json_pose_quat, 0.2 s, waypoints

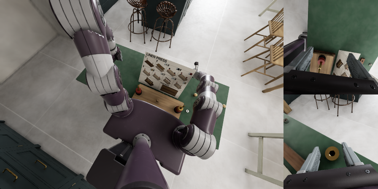R 710 -106 46, 56 51 -65, 67 -74 0, 59. L 306 384 309, 0 0 -100, 100 1 0, 92. Base. Camera -7 26 858, 32 16 -93, 45 -89 0
{"right": {"position": [0.710, -0.106, 0.046], "rotation": [0.153, -0.847, -0.326, -0.390], "gripper": 0.059}, "left": {"position": [0.306, 0.384, 0.309], "rotation": [0.001, 0.702, 0.712, 0.002], "gripper": 0.092}, "base": [0.000, 0.000, 0.000]}

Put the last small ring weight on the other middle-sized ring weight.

{"right": {"position": [0.712, -0.105, 0.030]}, "left": {"rotation": [0.000, 0.702, 0.712, 0.002]}}
